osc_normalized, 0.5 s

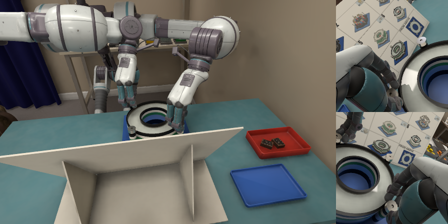R 591 233 97, 0 1 -100, 96 -28 0, 16, tips 15 38 153, 34 74 154, 9 75 154. L 733 398 96, 1 -1 -100, -85 53 -1, 17, tips 26 -39 152, 33 -76 153, 8 -77 153. Base. Camera 1206 333 482, -81 5 -59, 7 100 -2

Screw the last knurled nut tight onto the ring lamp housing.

[0.000, 0.000, 0.000, 0.000, 0.000, 0.000, 0.40, 0.030, -0.075, 0.002, -0.004, 0.079, 0.002, 0.000, 0.064, 0.001, 0.000, 0.000, 0.000, 0.000, 0.000, 0.000, 0.42, -0.020, 0.070, 0.003, 0.001, -0.056, 0.006, 0.006, -0.051, 0.007, 0.000, 0.000, 0.000]
